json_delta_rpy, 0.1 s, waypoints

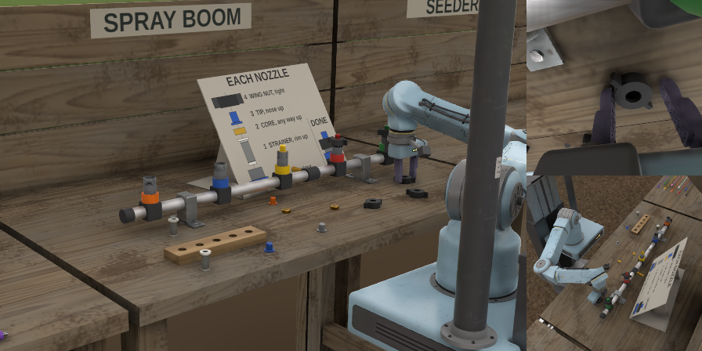R 517 -312 837, -1 -1 -100, 0 -100 1, 44. Base. Camera -745 1193 1375, 74 -62 -27, -64 -77 1

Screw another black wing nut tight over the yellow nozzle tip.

{"arm": {"position": {"x": -0.6, "y": 0.2, "z": -2.7}, "rotation": {"roll": -0.1, "pitch": 0.0, "yaw": 0.0}}, "base": {"forward": 0.0, "left": -0.4, "turn_left": 0.0}}
